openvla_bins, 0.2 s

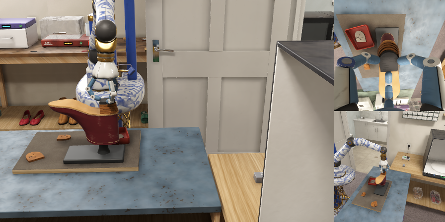R -219 -35 1372, -5 94 33, -47 27 -84, 40, tips 0 -31 133, 24 14 133, -23 11 132. Base. Camera 721, 0 -93 -37

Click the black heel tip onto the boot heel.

128 127 128 128 128 128 81 128 122 133 135 132 131 121 131 130 128 128 128
